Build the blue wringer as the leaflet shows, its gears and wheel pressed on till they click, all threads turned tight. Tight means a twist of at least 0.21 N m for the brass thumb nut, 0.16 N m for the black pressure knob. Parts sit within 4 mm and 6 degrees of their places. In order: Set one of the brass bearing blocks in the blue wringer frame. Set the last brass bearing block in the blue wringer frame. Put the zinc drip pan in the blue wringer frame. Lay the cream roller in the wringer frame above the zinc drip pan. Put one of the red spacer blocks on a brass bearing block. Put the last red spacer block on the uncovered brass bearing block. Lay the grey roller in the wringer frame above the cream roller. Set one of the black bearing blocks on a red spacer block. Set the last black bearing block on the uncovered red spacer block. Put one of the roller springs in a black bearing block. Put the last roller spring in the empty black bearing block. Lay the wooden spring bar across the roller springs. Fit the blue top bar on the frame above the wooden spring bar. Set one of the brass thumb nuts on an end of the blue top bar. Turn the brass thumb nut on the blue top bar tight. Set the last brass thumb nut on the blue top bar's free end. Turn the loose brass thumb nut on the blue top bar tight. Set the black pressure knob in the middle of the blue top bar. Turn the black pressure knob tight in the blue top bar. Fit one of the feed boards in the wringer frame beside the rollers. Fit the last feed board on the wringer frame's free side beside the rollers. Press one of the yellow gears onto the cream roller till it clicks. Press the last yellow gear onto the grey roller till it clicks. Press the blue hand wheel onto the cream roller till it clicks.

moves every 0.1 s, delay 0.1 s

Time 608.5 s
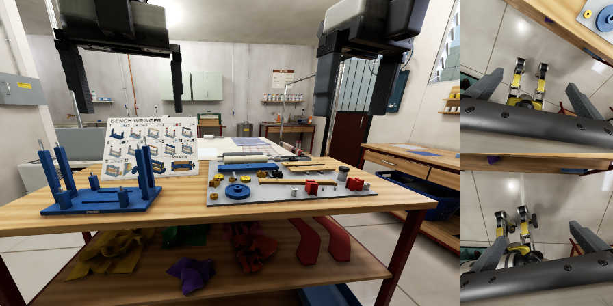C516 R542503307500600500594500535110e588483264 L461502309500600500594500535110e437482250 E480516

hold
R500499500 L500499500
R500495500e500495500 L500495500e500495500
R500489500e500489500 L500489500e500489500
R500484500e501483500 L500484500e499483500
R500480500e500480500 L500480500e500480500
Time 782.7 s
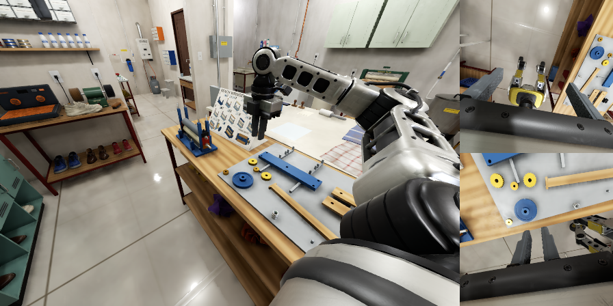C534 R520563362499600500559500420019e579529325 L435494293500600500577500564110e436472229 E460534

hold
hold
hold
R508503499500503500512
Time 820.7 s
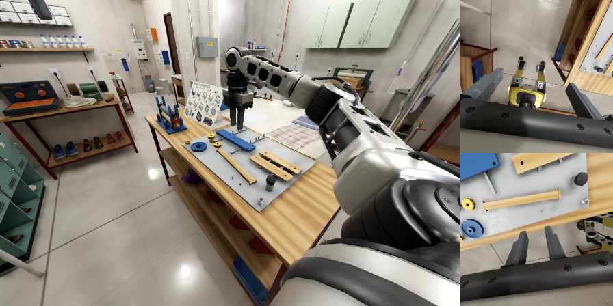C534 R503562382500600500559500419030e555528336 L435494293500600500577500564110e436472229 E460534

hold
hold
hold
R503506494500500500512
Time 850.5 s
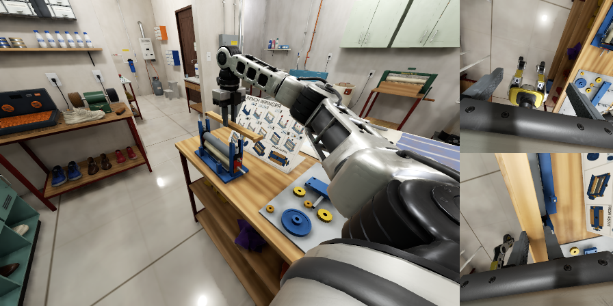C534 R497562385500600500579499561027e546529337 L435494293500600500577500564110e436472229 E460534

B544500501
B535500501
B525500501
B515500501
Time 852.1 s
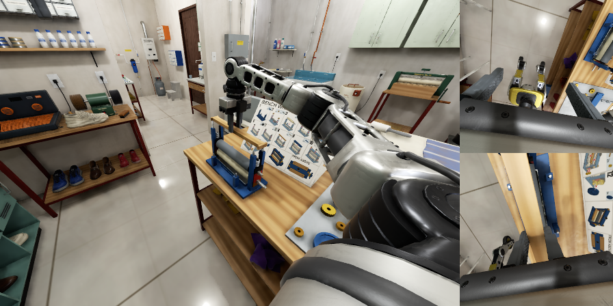C534 R502569387500600501580500559027e551532337 L435494293500600500577500564110e436472229 E460534

R500513500
R500512500
R500512500
R500510500
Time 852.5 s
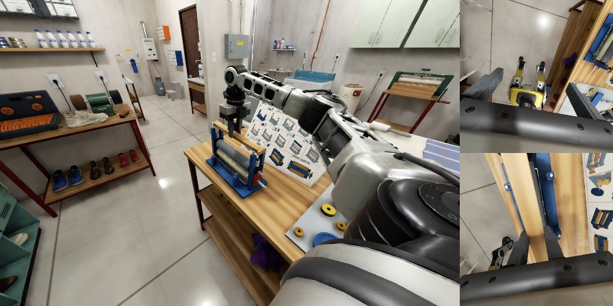C534 R502575387500600500580500559027e552535337 L435494293500600500577500564110e436472229 E460534

R500510500
R500510500
R500510500
R500509500
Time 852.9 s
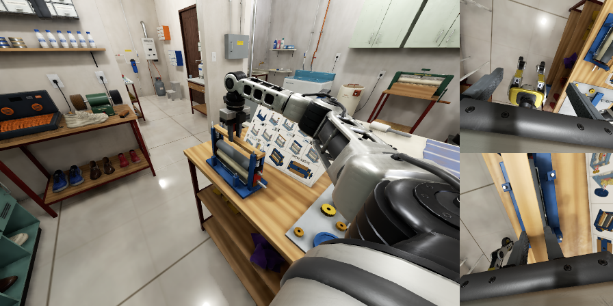C534 R502579387500600501580500559027e553537337 L435494293500600500577500564110e436472229 E460534

R500508500
R500505500
hold
hold
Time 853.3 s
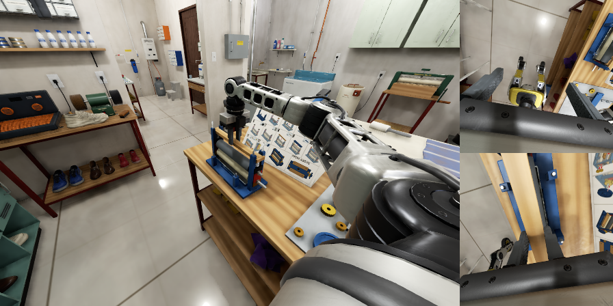C534 R502583387500600501581500559027e553538336 L435494293500600500577500564110e436472229 E460534

hold
R500500500500500500517
hold
hold
hold
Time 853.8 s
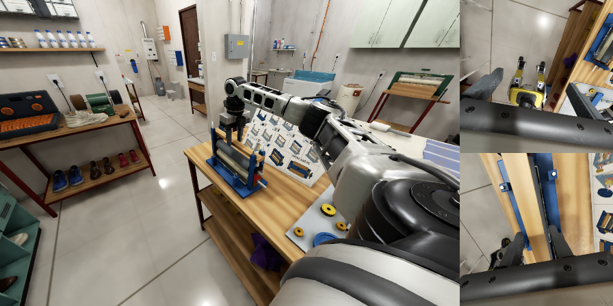C534 R502583387499600501581500559044e553538336 L435494293500600500577500564110e436472229 E460534

R500495500
R500486499
R501472499
R503459498
R513458492500501499538e508482498
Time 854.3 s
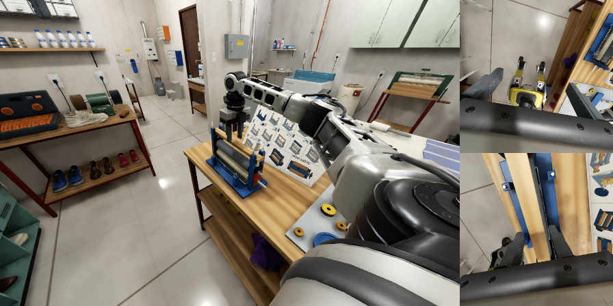C534 R502577386499600501581500559044e553536337 L435494293500600500577500564110e436472229 E460534

R528467483
R541481476500500500500
R547493473
R549500471499499500500
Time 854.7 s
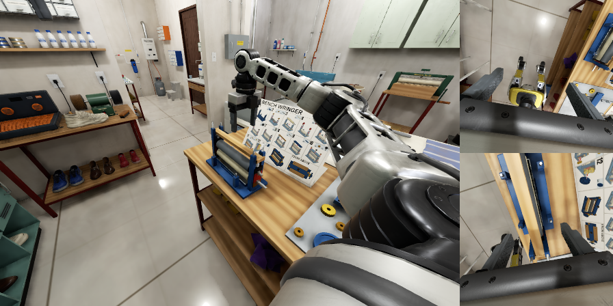C534 R512563380500600501581499559082e563532334 L435494293500600500577500564110e436472229 E460534

R549503470
R549506471
R549510471
R548514472499499500500
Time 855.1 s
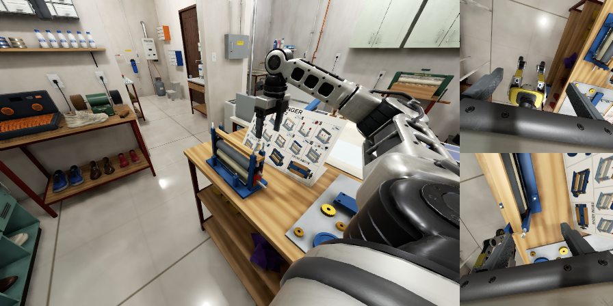C534 R533564368500600501580500560082e584533322 L435494293500600500577500564110e436472229 E460534

R547517472
R546520473e534502456
R545522473500499499500e529503454 Le500501501
R544523474e525503454
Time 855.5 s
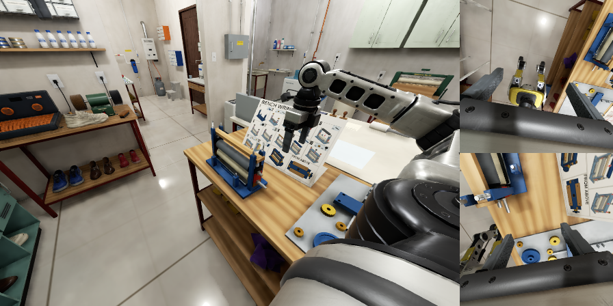C534 R553570356500600500580500560082e600533304 L435494293500600500577500564110e436472229 E460534

R544523474
R545524473
R545523473499499500500
R545523474e510503454
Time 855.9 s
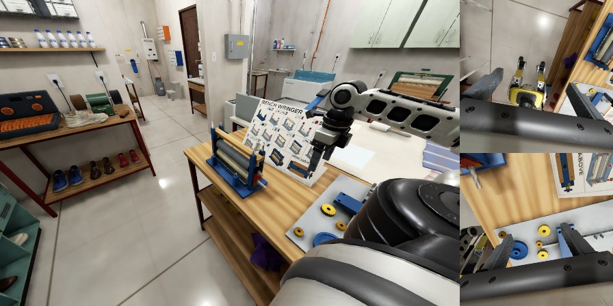C534 R572580345500600501579499561082e610534283 L435494293500600500577500564110e436472229 E460534

R544523474
R544524474
R545523474500499500500
R545523474e497506464
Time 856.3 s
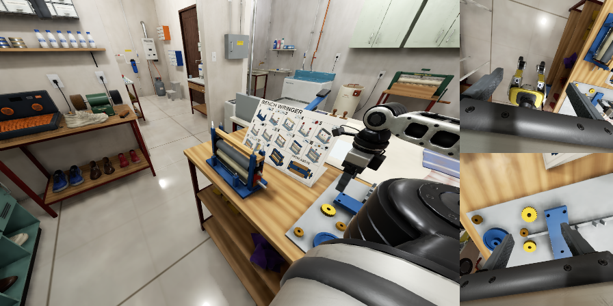C534 R591591334500600500579500562082e612534265 L435494293500600500577500564110e436472229 E460534

R544523473
R543523474
R542521476
R535518480500499499500e497497485
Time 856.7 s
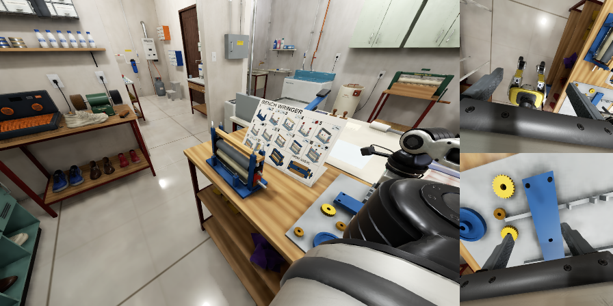C534 R610600322500600500578500563082e611536251 L435494293500600500577500564110e436472229 E460534

R525513485e498486492
R515507491e499483497
hold
hold
